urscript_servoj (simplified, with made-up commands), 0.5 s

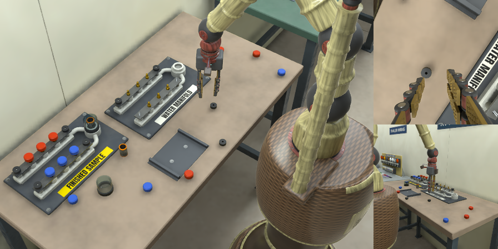R joints -3 4 35 110 1 31 53, 472 23 973, 0 1 -100, 78 62 0, 40. Torso joints 282. Base. Camera -358 1042 2297, 44 -48 -76, -74 -67 0
servoj([-0.0463, 0.0684, 0.6118, 1.9137, 0.0152, 0.5448, 0.9335])
rq_move(178)
set_torso([0.282])
set_base([0.000, 0.000, 0.0000])

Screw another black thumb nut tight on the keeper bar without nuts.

servoj([-0.0095, 0.0485, 0.6352, 1.9521, 0.0017, 0.4998, 0.7999])
